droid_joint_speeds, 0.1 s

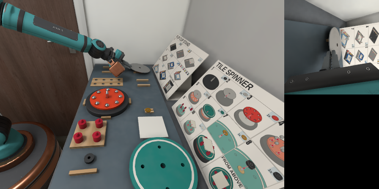R joints -1 4 111 -58 12 154, 854 -19 52, 84 -15 -53, 52 -10 85, 4. Base. Camera 526 -763 422, 41 69 -59, 88 -46 7

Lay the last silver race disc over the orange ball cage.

[0.01, 0.02, -0.32, 1.21, 0.30, -1.24, 1.00, 0.000, 0.000, 0.00]
